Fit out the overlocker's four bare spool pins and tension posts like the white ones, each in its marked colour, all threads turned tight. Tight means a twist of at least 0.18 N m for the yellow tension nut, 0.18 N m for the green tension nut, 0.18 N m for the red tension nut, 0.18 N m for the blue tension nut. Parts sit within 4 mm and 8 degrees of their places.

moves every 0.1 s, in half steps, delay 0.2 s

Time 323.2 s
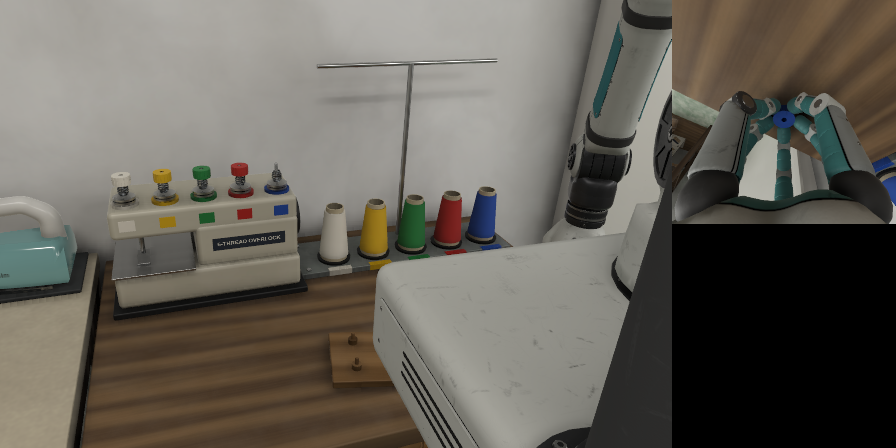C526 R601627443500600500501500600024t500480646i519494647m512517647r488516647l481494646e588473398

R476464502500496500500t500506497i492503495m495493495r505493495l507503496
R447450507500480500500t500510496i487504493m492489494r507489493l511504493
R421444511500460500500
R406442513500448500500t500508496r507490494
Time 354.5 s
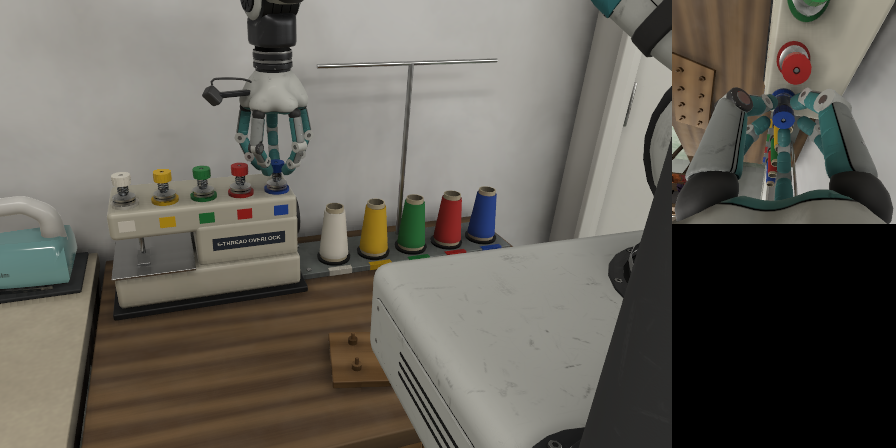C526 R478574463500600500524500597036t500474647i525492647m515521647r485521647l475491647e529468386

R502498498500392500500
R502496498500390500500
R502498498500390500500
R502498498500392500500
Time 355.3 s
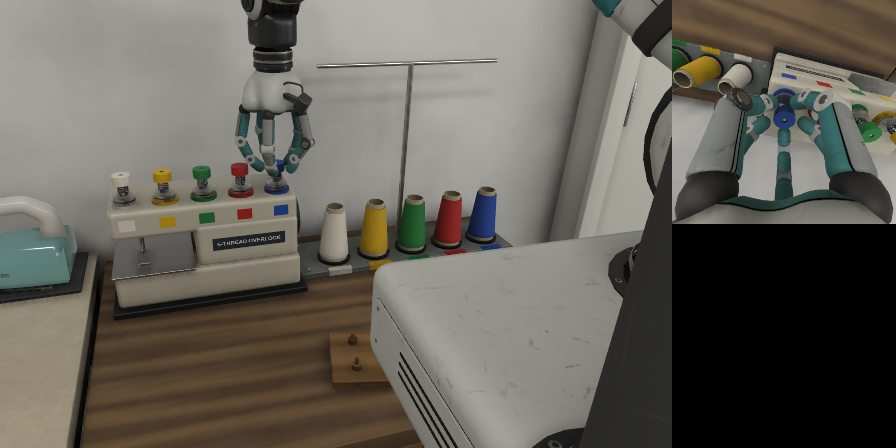C526 R479574463500600500405500531036t500474647i525492647m515521647r485521647l475491647e529468386

R502498498500390500500
R504498498500390500500
R504498498500392500500
R502498498500392500500
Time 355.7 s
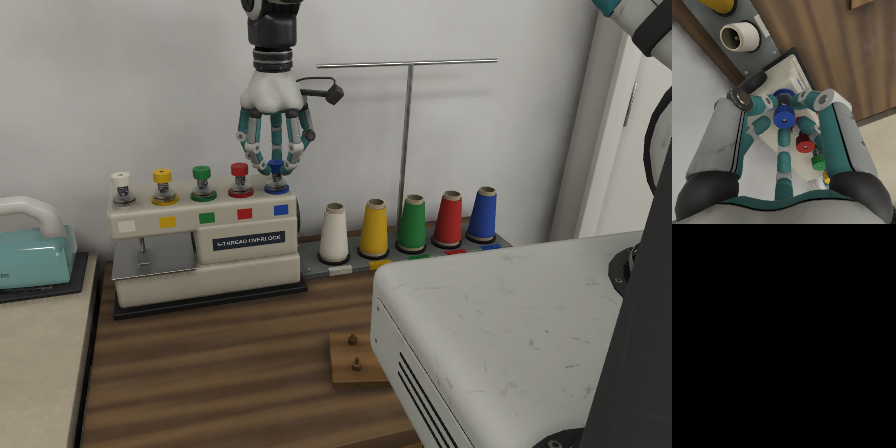C526 R478574463500600500411500454036t500474647i525492647m515521647r485521647l475491647e529468386

R502496498500392500500
R502498498500392500500
R502498498500392500500
R502498498500408500500t500504500i497501500m498498500r502497500l503501500
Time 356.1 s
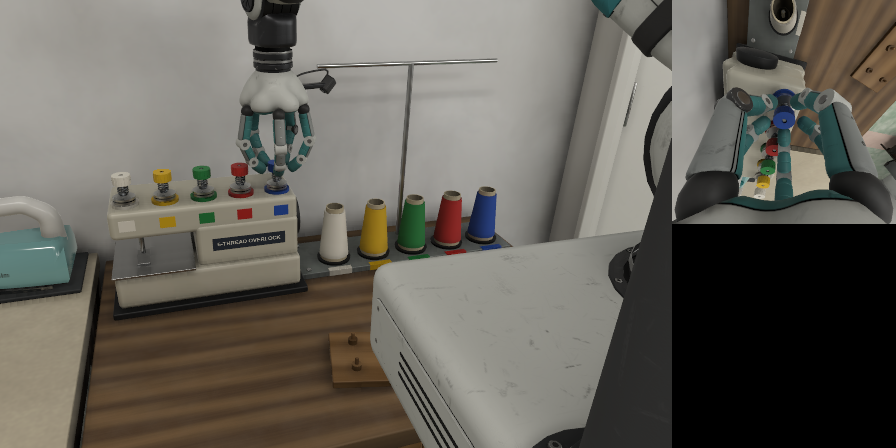C526 R479574463500600500471500404036t500474647i525492647m515521647r485521647l475491647e529468386

R502496498500446502500t500506500i495502500m497496500r503495500l505502500
Rt500506500i495502500m497496500r503495500
R504498500500498500500t500506500i494502500m497496500r504495500l505502500
Rt500506500i494502500m497496500r504495500l505502500
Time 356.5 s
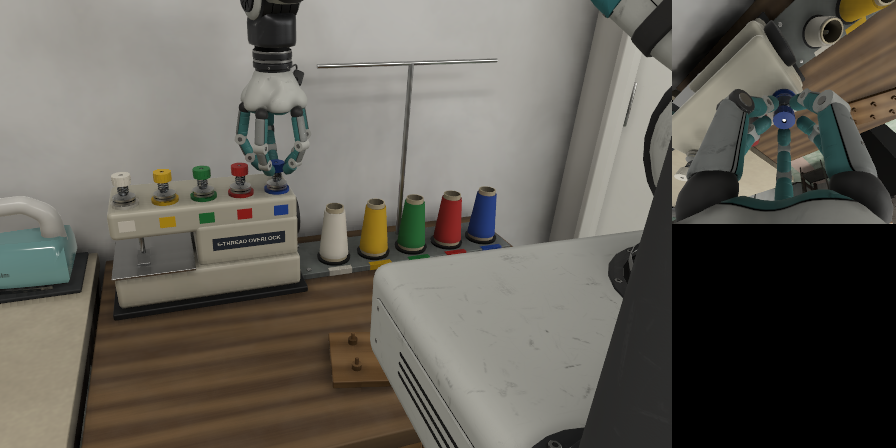C526 R478574463500600500533500405031t500477647i523492647m514520647r486519647l477492647e529468386

Rt500506500i494502500m497496500r501499500l505502500
Rt500502499i498501499m499499499r502497498l502501499
R504500498500516500500t500506496i492503495m495494496r506491495l507502496
R502500496500558500500t500511493i485505491m491487491r511485490l514504491
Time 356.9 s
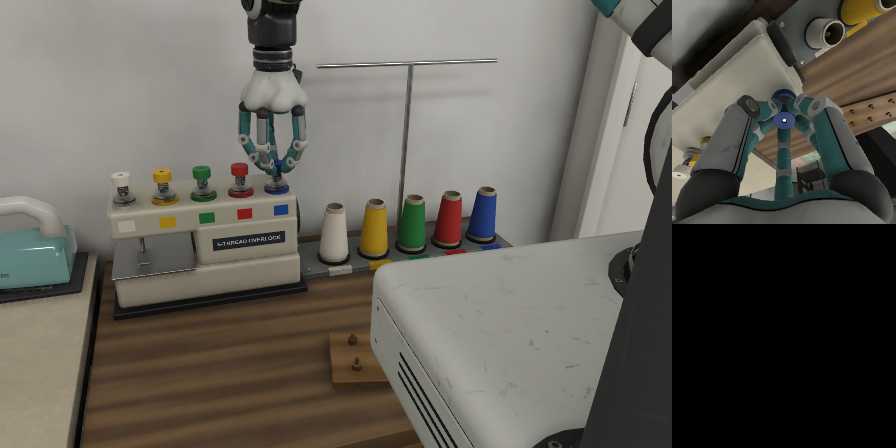C526 R478574463500600500534500406023t500482648i518494648m512516647r488517648l482494648e529468386

R502498496500592500500t500512493i485505491r511484490l515505491
R502498498500606500500i485506491m491488492r511485490
R502498498500608500500t500514493i483507489m489486490r512483489l517505490
R502496498500608500500t500515492i481508488m487484489r513482487l519504489
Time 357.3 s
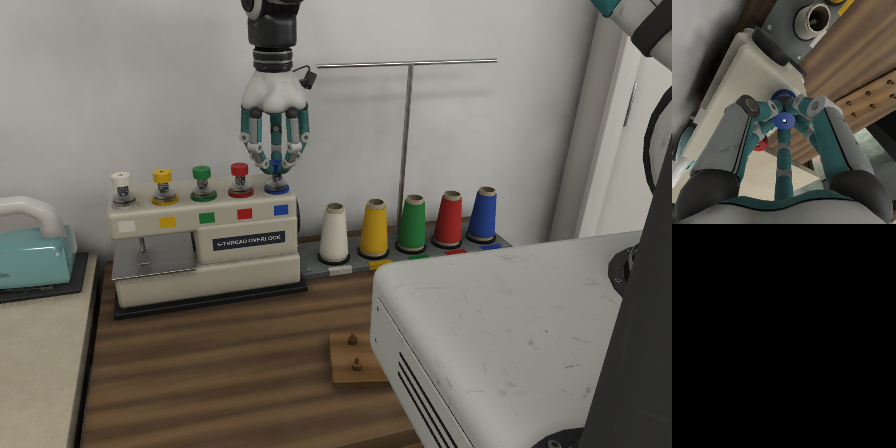C526 R479574463500600500497500400021t500483647i517494647m511515646r489516647l483495646e529468386

R502496498502608500500t500515491i480509487m487484488r514481486l520504488
R502496498502608500500
R502496498500608500500
R502496498500610500500
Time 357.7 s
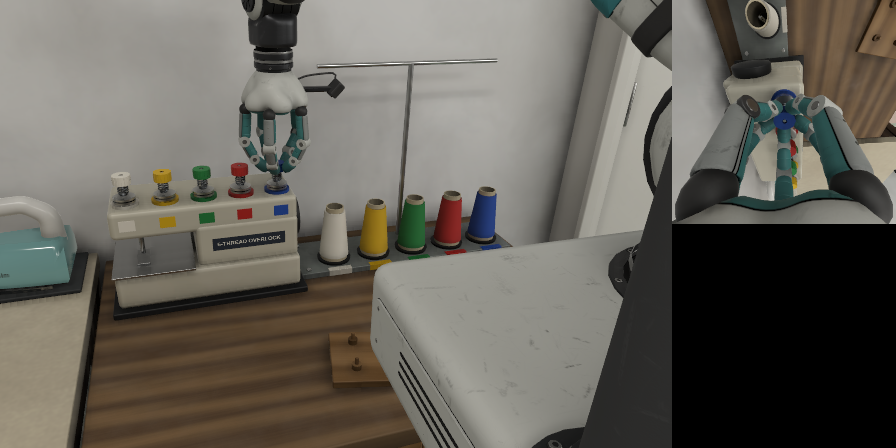C526 R479575463500600500427500432020t500483647i516494647m511515646r489515647l483495646e529468386

R502496498500610500500
R502496500500608500500
R502496500500608500500
R502496500502608500500
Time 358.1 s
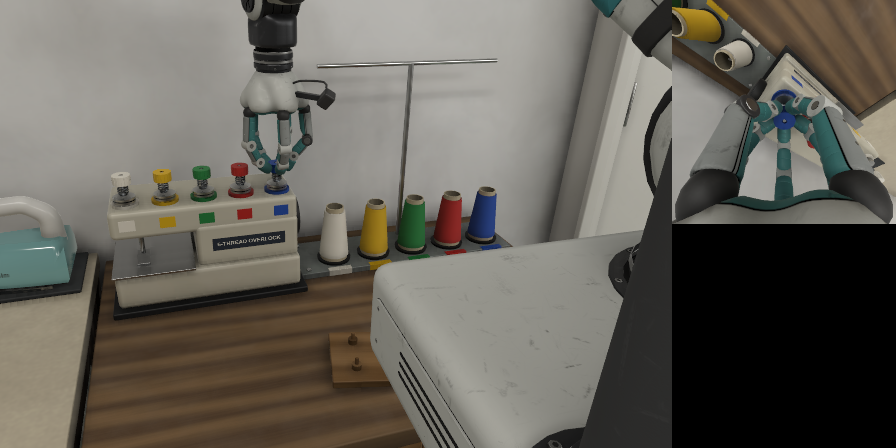C526 R479575463500600500400500505020t500483646i516494647m511515646r489515647l483495646e529468386

R502496500502608500500
R502496500502608500500
R502496500500608500500i481510487m486485488r513481487l520503488
R502496500500608502500
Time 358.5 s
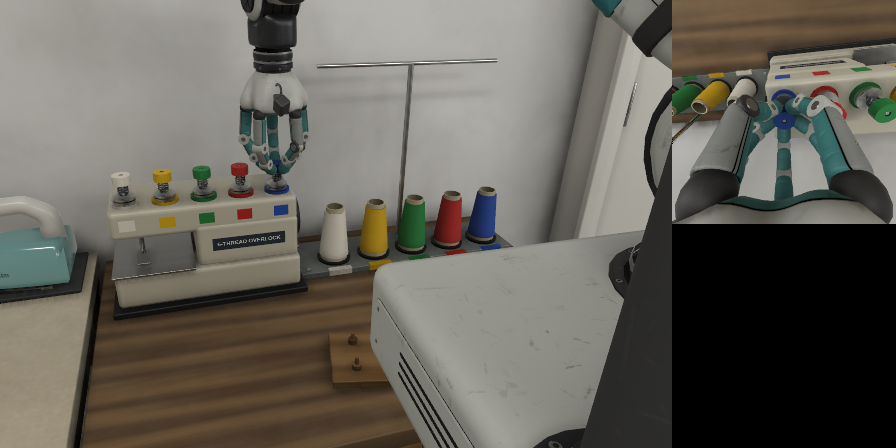C526 R479575463500600500433500574020t500483646i517494647m511514646r489515647l483495646e529468386

R502496500500608500500
R504496500502610500500
R504496500502610500500
R504496500500608500500
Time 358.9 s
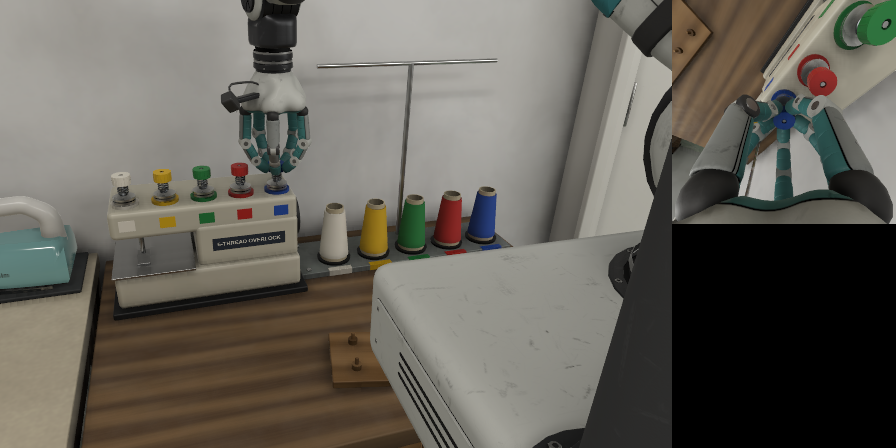C526 R478575463500600500506500600020t500483647i516494646m511515646r488515647l483494646e529468386

R504496500500608500500
R504496500500610500500
R504496500502610500500i481513487m485486488l521502488
R504496500502610500500m484487488r511481487l521500488
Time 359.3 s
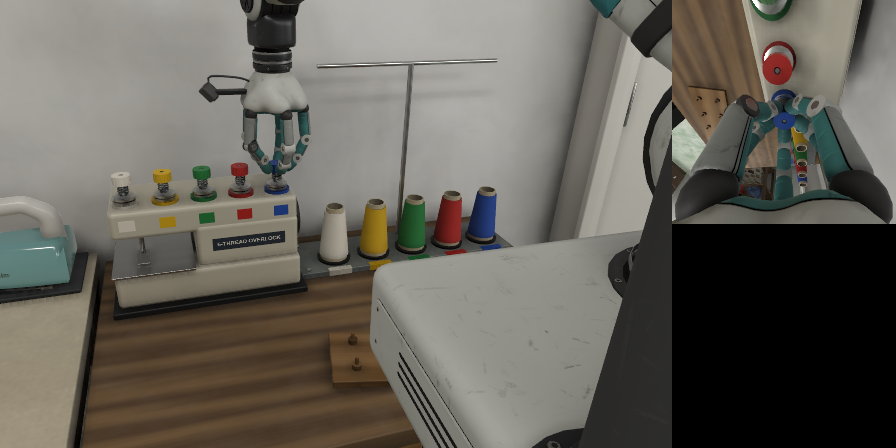C526 R478575463500600500575500566020t500483646i516493646m512514646r489515647l483495646e529468386

R504496500500610500500
R504496500500602500500i482516487m481488488r508479488l521497489
R506496501500566500500t500515492i483518487r506478488l522494489
Ri484519487m477491488r503475487l520497489
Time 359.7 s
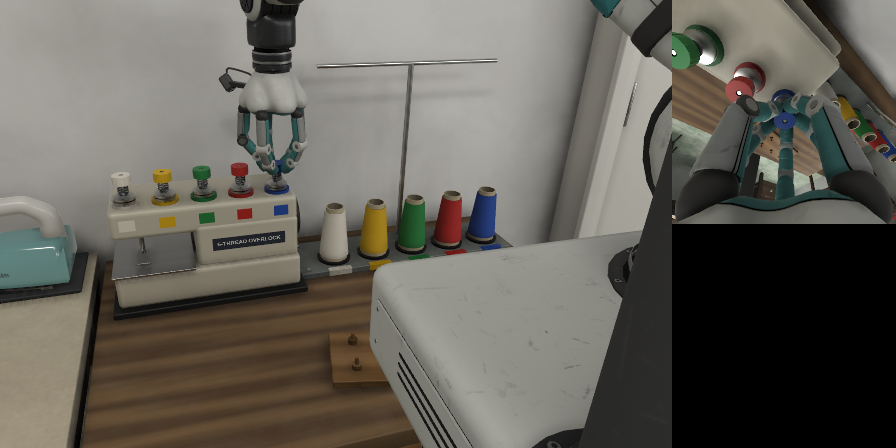C526 R478575463500600500600500493020t500484646i516490646m514512646r493517646l482498646e529468386

R506496497500506500500i486518488m477493489r502474487l522497488
Ri487518488m477494489r501473487
Rt500511494i488511491m485493491r504480490l518498491
Rt500504498i496505497m494498497r501493497l506499497
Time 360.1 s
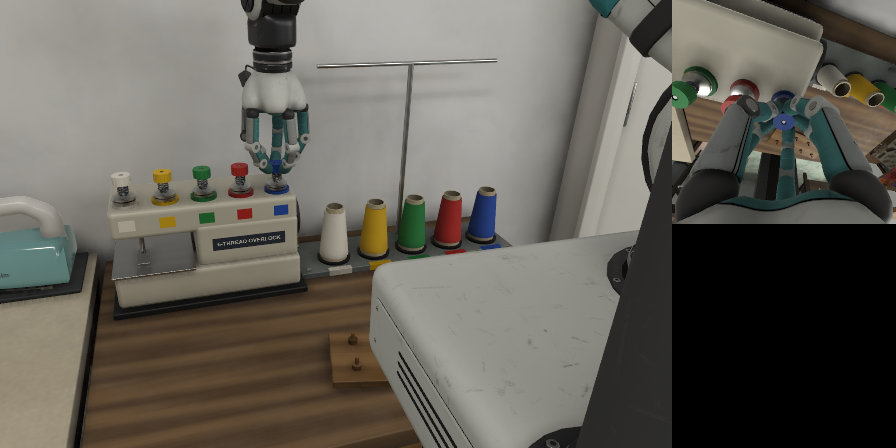C526 R478575463500600500594500465019t500484646i514493646m514510645r494519647l482495646e529468386

R504494496t500499500i500499500m500501500r500501500l501500500
Ri501500500m500501500l499500500
Rm500501500r499500500
Rt500500499i501501499m500501499r499500499l500499499
Rt500498499i502500499m501503499r498502499l498499499
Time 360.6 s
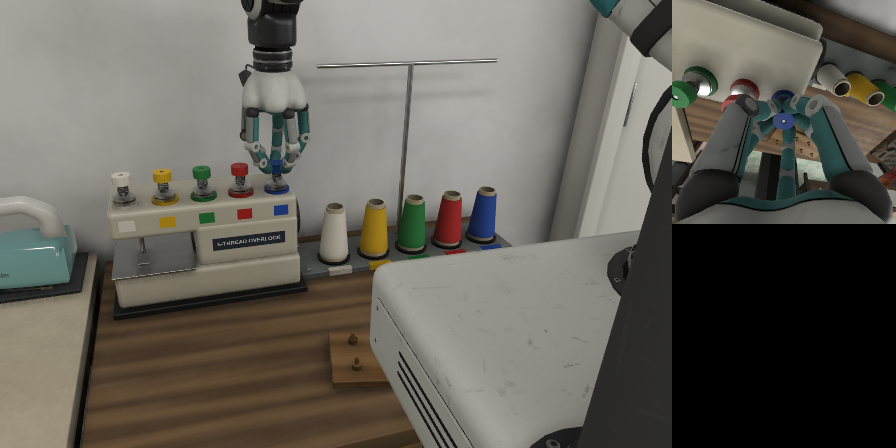C526 R478574463500600500594500465023t500481647i515491646m516510646r494520647l481495647e529468386

Rt500493499i508500500m502508500r494504500l494497500
Rt500492499i510500500m501511501r493502500l494497500
R504488498t500495500i507501500m499508501r494500500l496498500
R504466498i503501500m498504501r496499500l499499500
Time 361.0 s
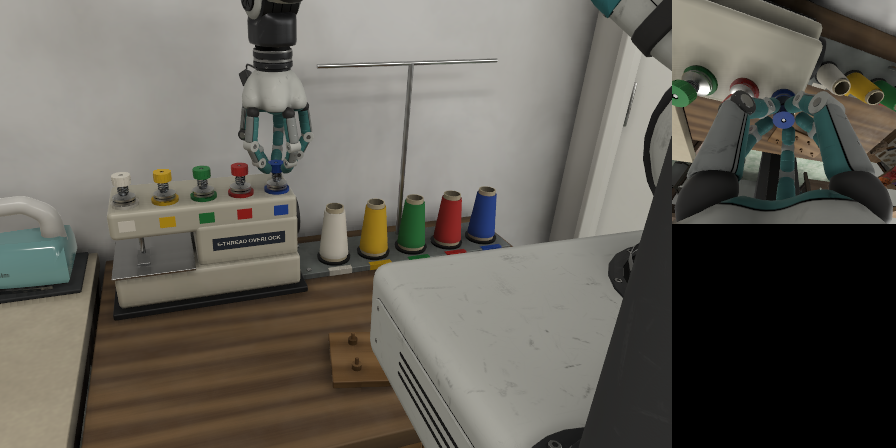C526 R479574463500600500593500464031t500477646i520491646m517515645r491522646l477494646e529468386

R507446487t500497501i504500501m500503501r496502501l497499501
R514436463t500494501i507498501m503505501r494505501l494498501
R520442440t500491500i510497501m505508500r493508500l491497500
R525458424t500489500i511496500m506510500r493509500l489496500
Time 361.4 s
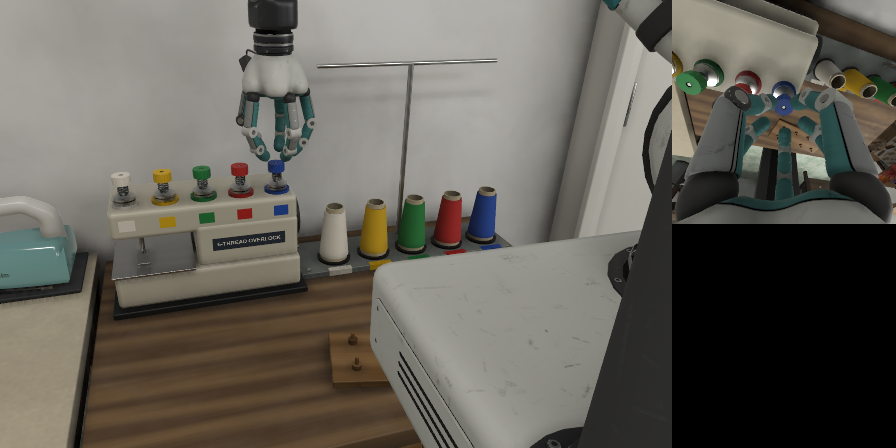C526 R479567461500600500593500465039t500472646i526492646m517522646r485523647l474492647e531465384

R528474416t500489500i511496500m507510500r493509500l489496500
R528484416m505507500l492497500
R525488424i504499500
R520490440
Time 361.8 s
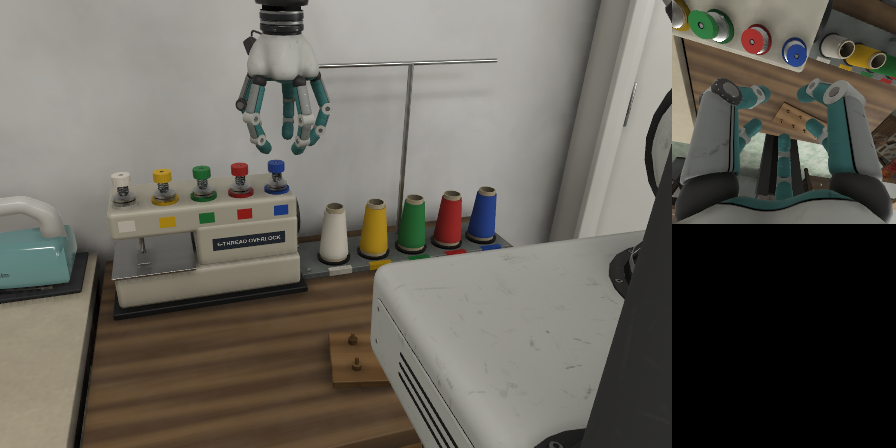C526 R484559445500600500594500465064t500459647i538487647m523532647r477532647l462488647e536452372

R514494461
R508496483
hold
hold
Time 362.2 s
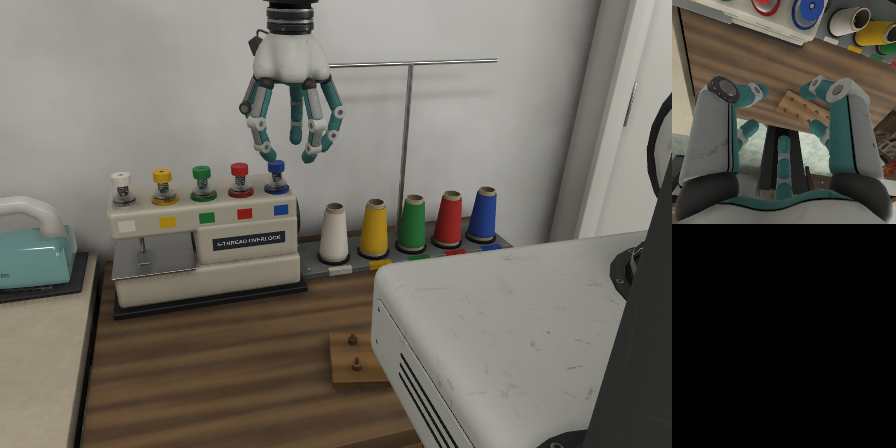C526 R487558434500600500594500465070t500457647i540487647m525535647r475535647l459487647e541445363

hold
hold
hold
hold
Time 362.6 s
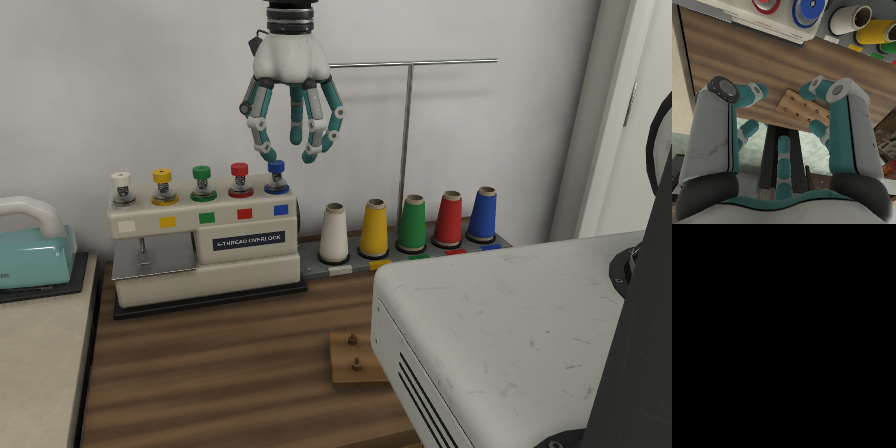C526 R487558434500600500594500465070t500457647i540487647m525535647r475535647l459487647e541445363

hold
hold
hold
hold
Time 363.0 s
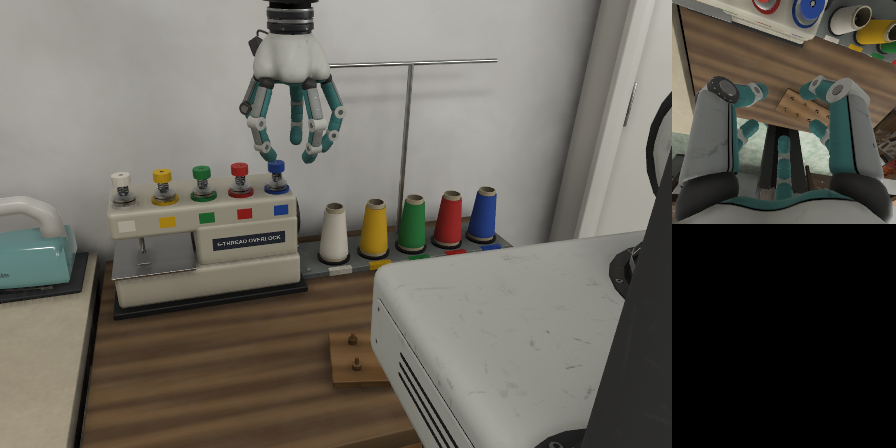C526 R487557434500600500594500465070t500457647i540487647m525535647r475535647l459487647e541445363

hold
hold
hold
hold
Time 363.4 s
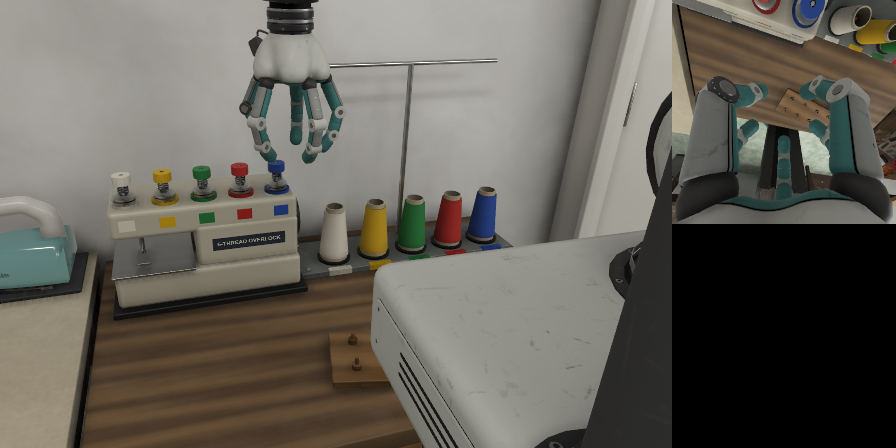C526 R487557434500600500594500465070t500457647i540487647m525535647r475535647l459487647e541445363

done
